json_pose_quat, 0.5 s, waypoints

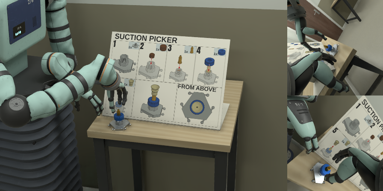R 414 -4 79, 0 0 -100, 7 100 0, 46, tips 13 10 105, 20 69 106, 5 68 105. L 290 16 32, 2 18 -98, -100 1 -1, 70, tips 12 2 105, 20 -81 105, 6 -81 105. Base. Camera 1040 -1273 827, -34 82 -45, 93 36 -5
{"right": {"position": [0.414, -0.004, 0.079], "rotation": [0.001, -0.035, -0.999, 0.002], "gripper": 0.046, "thumb": [0.013, 0.010, 0.105], "index": [0.020, 0.069, 0.106], "middle": [0.005, 0.068, 0.105]}, "left": {"position": [0.290, 0.016, 0.032], "rotation": [0.071, -0.699, 0.709, 0.061], "gripper": 0.070, "thumb": [0.012, 0.002, 0.105], "index": [0.020, -0.081, 0.105], "middle": [0.006, -0.081, 0.105]}, "base": [0.000, 0.000, 0.000]}

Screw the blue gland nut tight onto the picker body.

{"right": {"position": [0.414, -0.004, 0.078], "rotation": [0.000, -0.034, -0.999, 0.001], "index": [0.021, 0.069, 0.106]}, "left": {"position": [0.285, 0.018, 0.025], "rotation": [0.093, -0.706, 0.696, 0.091]}}
